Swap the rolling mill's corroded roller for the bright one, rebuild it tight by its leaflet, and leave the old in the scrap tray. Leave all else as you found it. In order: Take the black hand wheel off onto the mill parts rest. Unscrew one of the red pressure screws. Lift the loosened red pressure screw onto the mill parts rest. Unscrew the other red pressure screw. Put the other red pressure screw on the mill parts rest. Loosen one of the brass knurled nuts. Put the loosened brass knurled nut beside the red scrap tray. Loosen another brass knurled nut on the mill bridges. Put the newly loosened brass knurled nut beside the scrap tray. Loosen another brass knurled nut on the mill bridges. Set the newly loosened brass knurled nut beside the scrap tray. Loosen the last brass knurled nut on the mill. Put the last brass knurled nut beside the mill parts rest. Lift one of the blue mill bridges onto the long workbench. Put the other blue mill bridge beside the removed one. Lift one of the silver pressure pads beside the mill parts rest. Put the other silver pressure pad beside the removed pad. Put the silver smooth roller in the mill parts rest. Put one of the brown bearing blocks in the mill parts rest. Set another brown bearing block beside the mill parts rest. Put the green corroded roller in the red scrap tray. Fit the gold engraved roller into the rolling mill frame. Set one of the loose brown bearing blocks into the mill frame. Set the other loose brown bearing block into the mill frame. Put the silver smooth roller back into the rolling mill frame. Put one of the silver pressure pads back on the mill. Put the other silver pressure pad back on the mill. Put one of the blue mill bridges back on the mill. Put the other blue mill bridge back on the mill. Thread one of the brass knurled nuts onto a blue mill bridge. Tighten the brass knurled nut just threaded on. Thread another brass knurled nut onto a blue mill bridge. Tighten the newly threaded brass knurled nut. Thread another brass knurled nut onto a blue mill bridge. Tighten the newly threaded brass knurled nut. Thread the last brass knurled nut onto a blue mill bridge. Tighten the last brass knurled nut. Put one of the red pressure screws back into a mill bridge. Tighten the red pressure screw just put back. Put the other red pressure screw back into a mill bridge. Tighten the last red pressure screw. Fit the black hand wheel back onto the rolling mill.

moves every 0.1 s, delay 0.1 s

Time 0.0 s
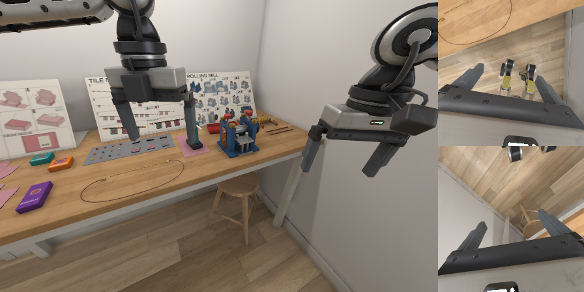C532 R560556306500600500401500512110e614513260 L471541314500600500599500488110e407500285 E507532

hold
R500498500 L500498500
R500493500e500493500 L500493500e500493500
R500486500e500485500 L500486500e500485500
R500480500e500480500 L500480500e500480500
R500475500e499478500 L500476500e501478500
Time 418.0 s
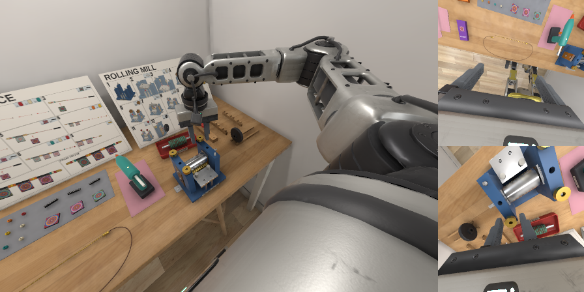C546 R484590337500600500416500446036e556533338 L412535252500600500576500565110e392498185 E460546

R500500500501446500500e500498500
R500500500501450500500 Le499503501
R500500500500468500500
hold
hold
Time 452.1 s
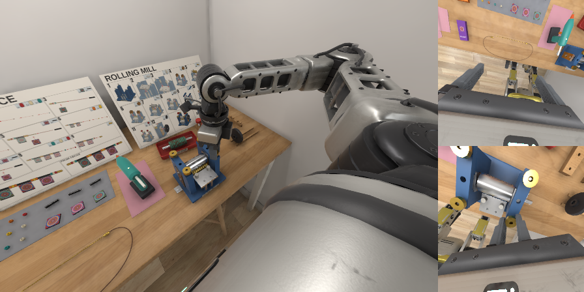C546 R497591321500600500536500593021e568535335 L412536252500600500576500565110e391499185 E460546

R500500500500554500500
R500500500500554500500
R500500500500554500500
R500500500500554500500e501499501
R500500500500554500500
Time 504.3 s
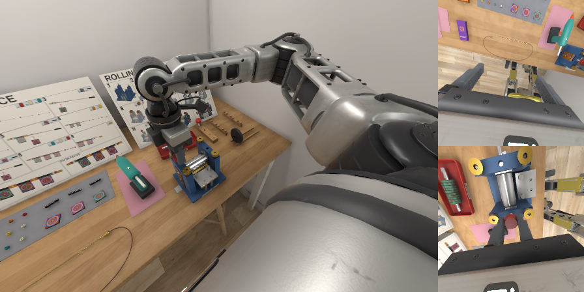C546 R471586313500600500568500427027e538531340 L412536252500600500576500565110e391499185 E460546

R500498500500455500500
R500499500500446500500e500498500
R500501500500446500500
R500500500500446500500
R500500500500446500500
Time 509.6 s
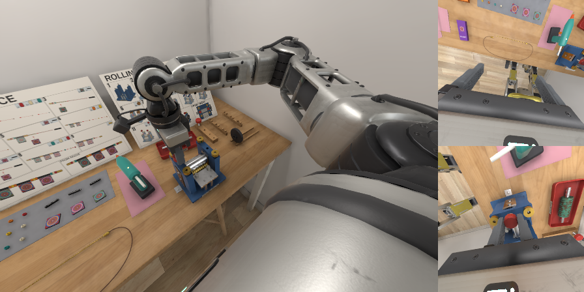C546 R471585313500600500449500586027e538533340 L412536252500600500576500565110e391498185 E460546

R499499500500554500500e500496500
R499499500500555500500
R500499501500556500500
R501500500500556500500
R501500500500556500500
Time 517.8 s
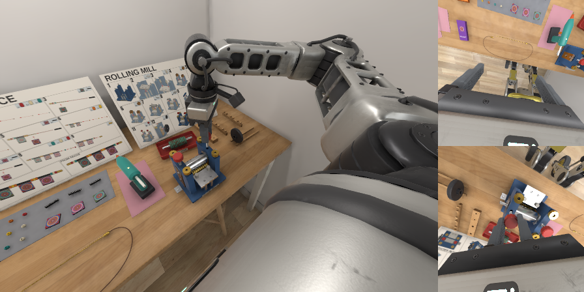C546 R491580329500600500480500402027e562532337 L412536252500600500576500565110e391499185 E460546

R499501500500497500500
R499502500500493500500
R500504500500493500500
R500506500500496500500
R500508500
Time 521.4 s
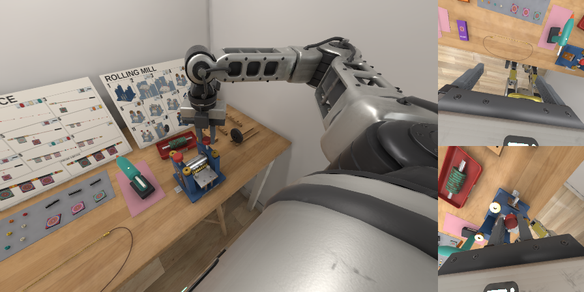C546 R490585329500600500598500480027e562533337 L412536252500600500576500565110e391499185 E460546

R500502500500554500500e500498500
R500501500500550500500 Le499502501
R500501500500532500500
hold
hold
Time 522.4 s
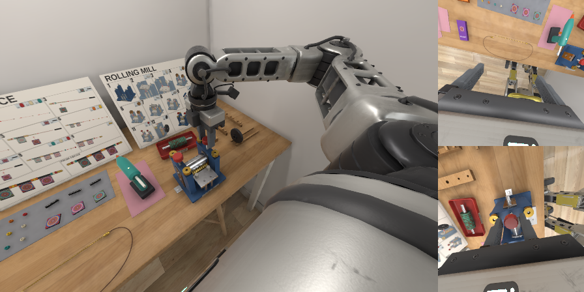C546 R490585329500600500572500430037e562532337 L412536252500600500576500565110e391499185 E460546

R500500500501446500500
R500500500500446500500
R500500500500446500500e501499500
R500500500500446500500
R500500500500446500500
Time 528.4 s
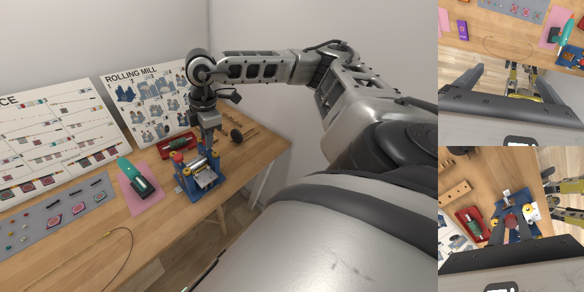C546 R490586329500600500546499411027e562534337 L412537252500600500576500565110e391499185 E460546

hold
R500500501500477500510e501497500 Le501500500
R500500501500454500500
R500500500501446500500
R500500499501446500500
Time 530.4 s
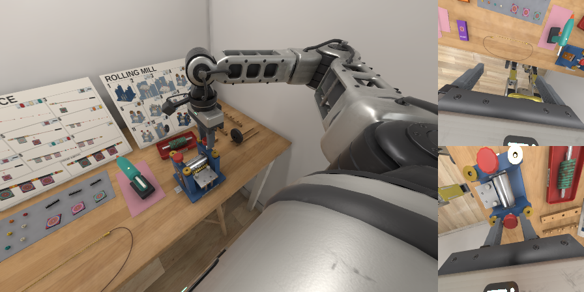C546 R490585329500600500427500569037e562534337 L412536252500600500576500565110e391498185 E460546

R500500500500446500500
R500500500500446500500e500499499
R500500500500446500500 Le499503501
R500500500500446500500
R500500500500446500500e500500500
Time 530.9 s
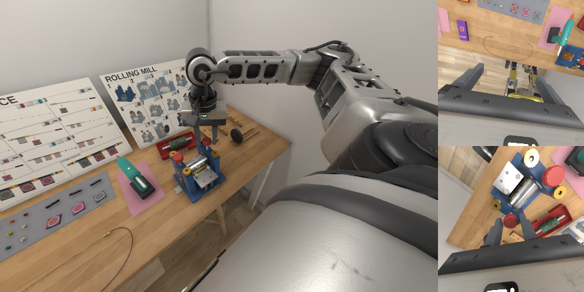C546 R490585329500600500401500485037e562534337 L412536252500600500576500565110e391499185 E460546

R500500500500446500500
R500500500500446500500
R500500500501446499500
R500500500501450500500e499498501
R500500500500468500500
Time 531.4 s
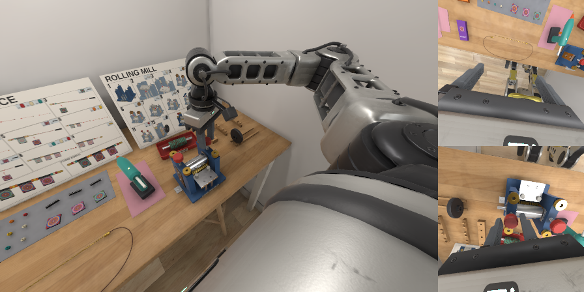C546 R490586329500600500461500408037e562535337 L412536252500600500576500565110e391499185 E460546

hold
hold
hold
R500500500500523500464
R500500500500545500500
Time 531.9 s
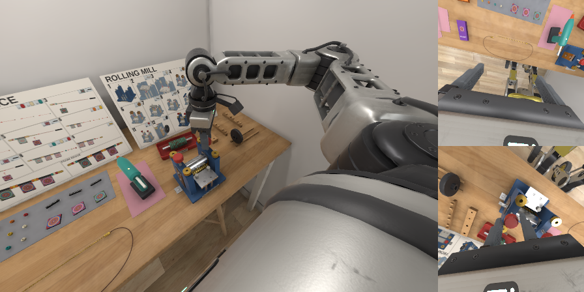C546 R490586329500600500488500401037e562535337 L412537252500600500576500565110e391499185 E460546

R500500500500553500500
R500500500500554500500
R500500500500554500500e501497500 Le501500500
R500500500500554500500
R500500500500554500500
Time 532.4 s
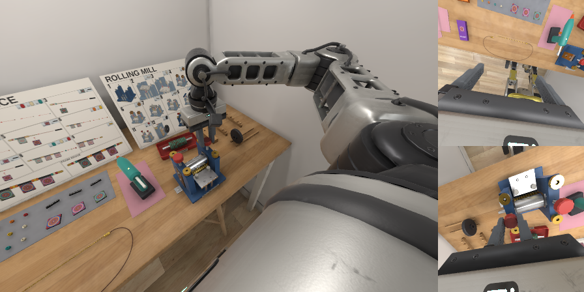C546 R490586329500600500408500460027e562534337 L412536252500600500576500565110e391499185 E460546

R500500500500554500500
R500500500500554500500
R500500500500554501500e500498499
R500500500500554501500
R499500500500554500500
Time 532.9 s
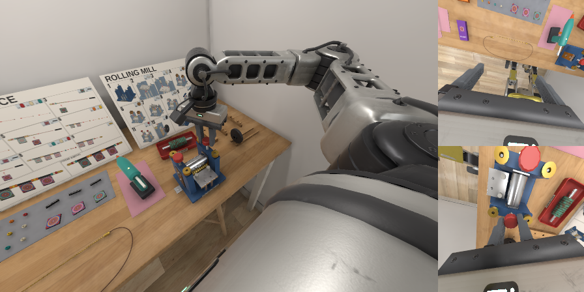C546 R491586329500600500412500548027e562534337 L412536252500600500576500565110e391499185 E460546

R499500500500554500500
R499500500500554501500e501497500 Le501500500
R499500500500554501500
R499500500500554501500
R499500500500554500500
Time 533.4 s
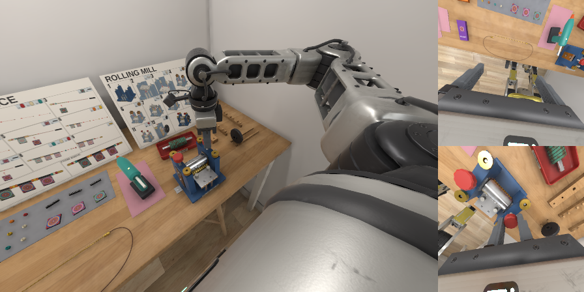C546 R491586329500600500494500600027e562534337 L412536252500600500576500565110e391499185 E460546

R499500501500554500500
R499500501501554501500
R499500501501554500500e500497500 Le500501500
R499500501500554500500
R499500501500554500500
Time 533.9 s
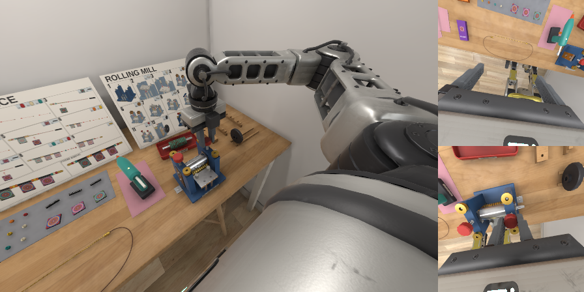C546 R490586329500600500582500558027e562534337 L412536252500600500576500565110e391499185 E460546

R499500501501554500500
R500500501501554500500
R500500501500554500500e501498500
R500500501500555500500 Le499502501
R500500501500555500500e500498500
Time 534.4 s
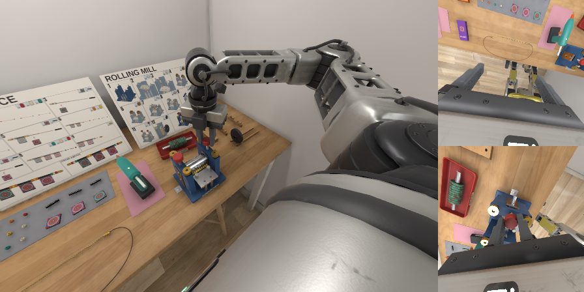C546 R490586329500600500588500452027e562534337 L412537252500600500576500565110e391499185 E460546

R500500501500550500500
R500500501500531500500
R500500501500511500500
hold
hold
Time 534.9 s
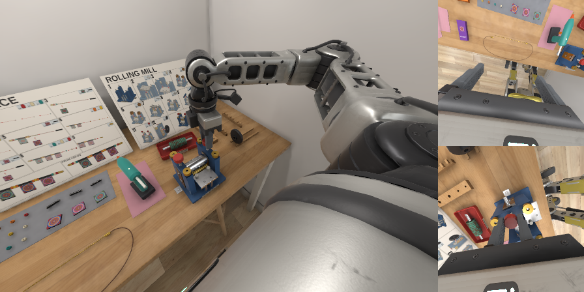C546 R490586329500600500546500411027e562534337 L412537252500600500576500565110e391499185 E460546

R500500501500478500510
R500500501501455500500
R500500500500446500500
R500500499500446500500e500498500 Le501500500
R500500500500446500500
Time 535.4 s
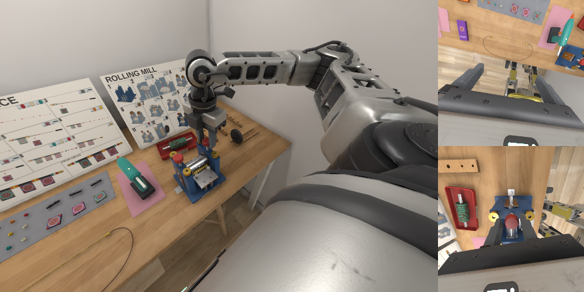C546 R490586329500600500584500447037e562534337 L412537252500600500576500565110e391499185 E460546

R500500500500446500500
R501500500500446500500
R500500500500446500500
R500500500500446500500e500498499
R500500500500446500500
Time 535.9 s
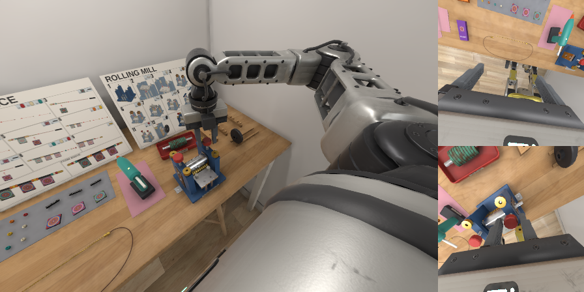C546 R490586329500600500585500553037e562534337 L412536252500600500576500565110e391499185 E460546

R500500500500446500500
R500500500500446500500
R500500500500446500500
R500500500500446500500e501499500
R500500500500446500500
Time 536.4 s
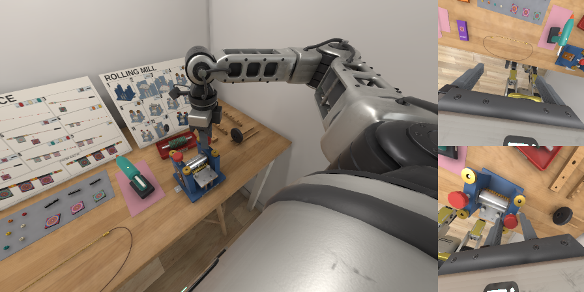C546 R490585329500600500510500599037e562533337 L412535252500600500576500565110e391498185 E460546

R500500500500446500500
R500500500500446500500
R500500500500446500500e501499500
R500500500500446500500
R500500500500446500500
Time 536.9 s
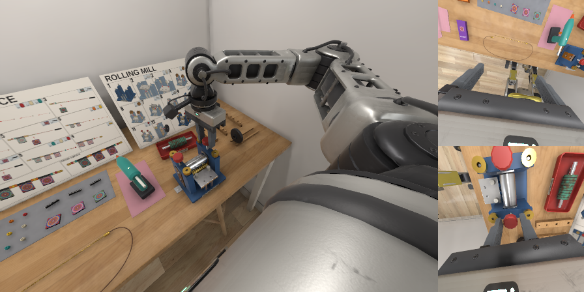C546 R490586329500600500421500561037e562534337 L412536252500600500576500565110e391499185 E460546

R500501500500446500500
R500500500500446500500
R500500500500446500500e500498500 Le501500500
R500500500500446500500
R500499500500446500500
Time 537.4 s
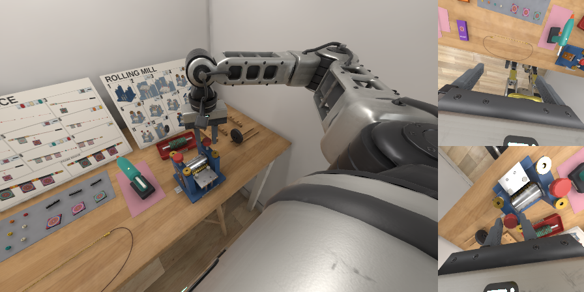C546 R490586329500600500407500465037e562534337 L412536252500600500576500565110e391499185 E460546

R500500500500446500500
R500500500500446500500
R500500500500450500500e500499501
R500500500500469500500
R500500500501489500500
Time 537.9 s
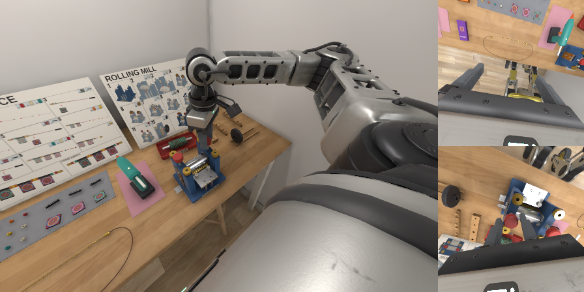C546 R490586329500600500479500402037e562535337 L412536252500600500576500565110e391498185 E460546

hold
hold
R500500500500523500464
R500500500499545500500
R500500500499553500500
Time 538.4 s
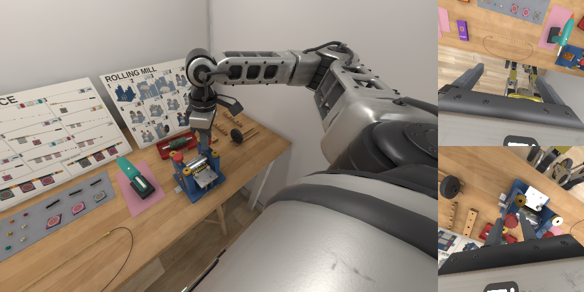C546 R490586329500600500466500406027e562535337 L412536252500600500576500565110e391499185 E460546

R500500500500554500500e500497500 Le501500500
R500500500500554500500 Le499503501
R500500500499554500500
R500500500500554500500
R500500500500554501500
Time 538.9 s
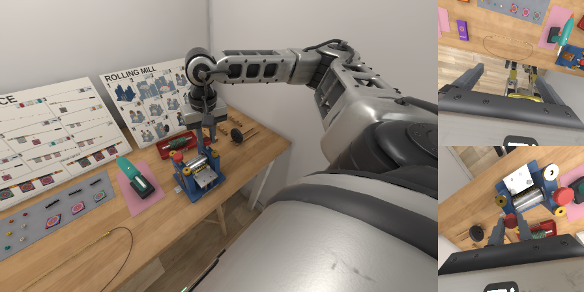C546 R490586329500600500405500469027e562534337 L412536252500600500576500565110e391499185 E460546

R500500500500554501500
R500500500500554500500e500497499
R500500500500554500500
R499500500500554501500
R500500500500554501500
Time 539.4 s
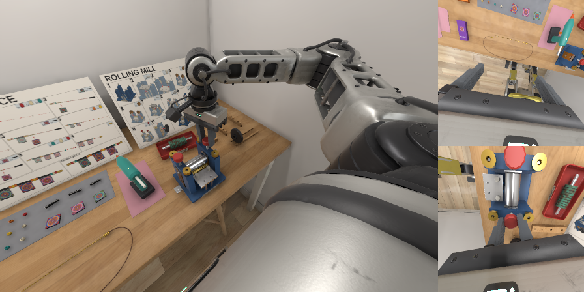C546 R490586329500600500423500564027e562533337 L412536252500600500576500565110e391499185 E460546

R499500500500554500500
R499500500500554500500
R499500500500554501500e501496499
R500499500500554500500
R499499501500554500500
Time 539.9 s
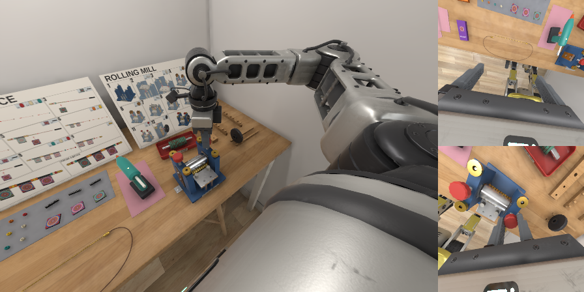C546 R490586329500600500514500599027e562533337 L412536252500600500576500565110e391499185 E460546

R500499501501554500500
R499499501501555500500
R500499501500554500500
R500499501501554500500e500498500
R500499501501554500500
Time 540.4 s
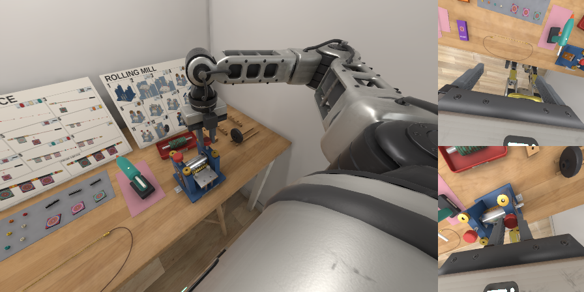C546 R490586329500600500592500540027e562534337 L412536252500600500576500565110e391499185 E460546

R500499501500554500500
R500499501500554500500
R500499501500554500500e500497500 Le501500500
R500499501500554500500
R500499501500551500500
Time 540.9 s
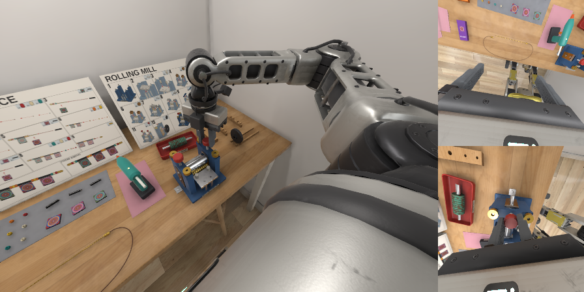C546 R490586329500600500582500443027e562533337 L412536252500600500576500565110e391499185 E460546

R500499501500532500500
hold
hold
R500499501500500500500
hold
R500499501500496500510
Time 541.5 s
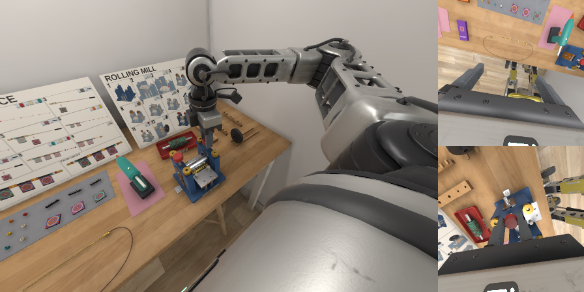C546 R490586329500600500546500411027e562533337 L412536252500600500576500565110e391499185 E460546

R500499501500477500500
R500499500500457500500
R500500499500447500500e501499500
R500500500501446500500
R500500500501446500500
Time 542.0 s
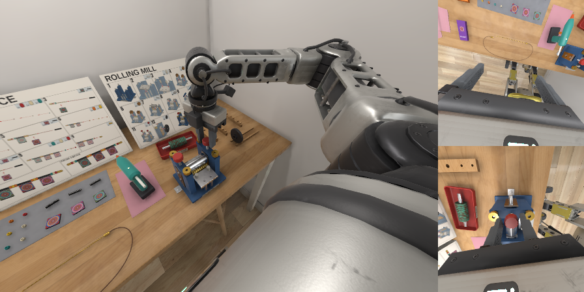C546 R490586329500600500585500447037e562533337 L412536252500600500576500565110e391499185 E460546

R501501500500446499500
R500500500500446500500e500498500 Le501500500
R500500500500446500500
R500500500500446500500
R500500500500446500500
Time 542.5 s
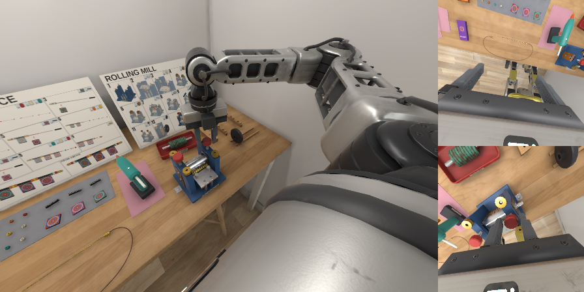C546 R490585329500600500590500544037e562533337 L412536252500600500576500565110e391499185 E460546

R500500500500446500500
R500500500500446500500
R500500500500446500500e500499500
R500500500500446500500 Le499502501
R500500500500446500500
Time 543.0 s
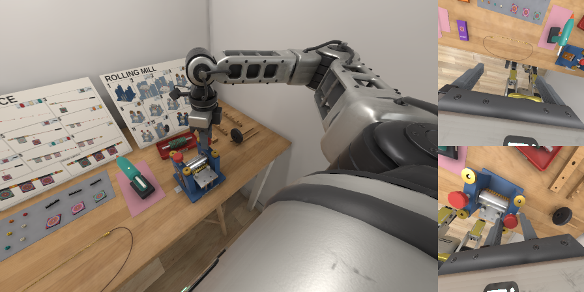C546 R490586329500600500510500600037e562534337 L412536252500600500576500565110e391499185 E460546

R500500500500446500500e500499500
R500500500500446500500
R500500500500446500500
R500500500500446500500
R500500500500446500500
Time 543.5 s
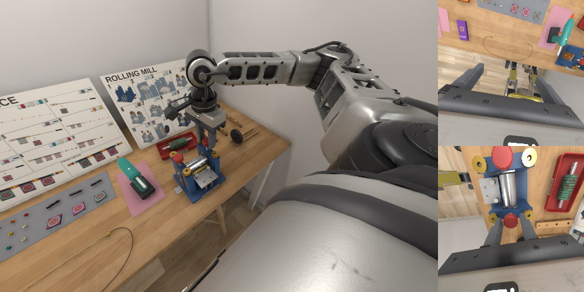C546 R490586329500600500421500561037e562535337 L412537252500600500576500565110e391499185 E460546

R500500500500446500500e500498500 Le501500500
R500500500500446500500
R500500500500447500500
R500500500500447500500
R500500500500446500500
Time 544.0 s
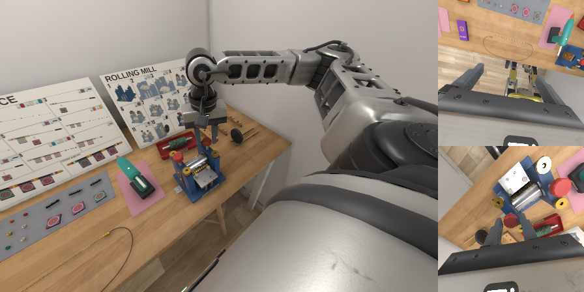C546 R490586329500600500410500456037e562535337 L412536252500600500576500565110e391499185 E460546

R500500500500446500500e499499501
R500500500501446500500
R500500500501449500500
R500500500500468500500
hold
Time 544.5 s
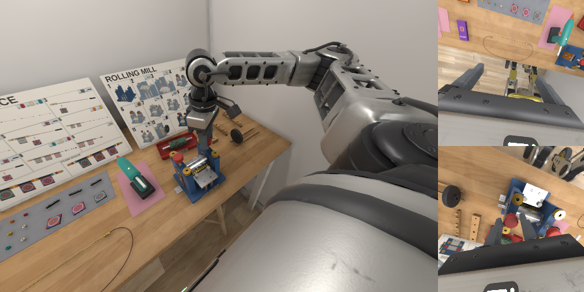C546 R490586329500600500479500402037e562535337 L412537252500600500576500565110e391499185 E460546

hold
hold
R500500500500523500464
R500500500500545500500e499498501
R500500500500553500500
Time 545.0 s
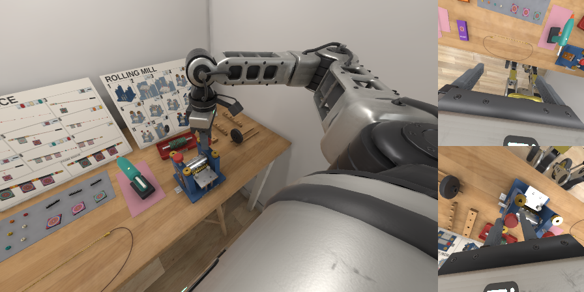C546 R490586329500600500475500403028e562535337 L412537252500600500576500565110e391499185 E460546

R500500500500554500500
R500500500500554500500
R500500500500554500500e500497500 Le501500500
R500500500500554500500
R500500500500554500500
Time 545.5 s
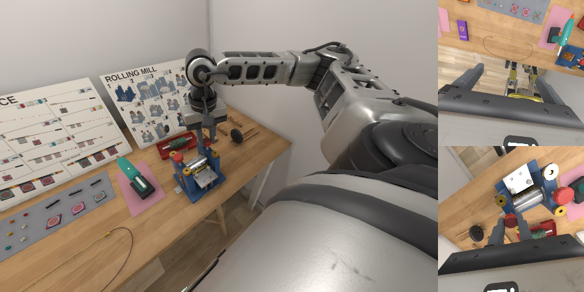C546 R490586329500600500402500479027e562534337 L412536252500600500576500565110e391499185 E460546

R500500500500554500500
R500500500500554501500
R500500500500554501500e501499499
R499500500500554501500
R499500500500554501500
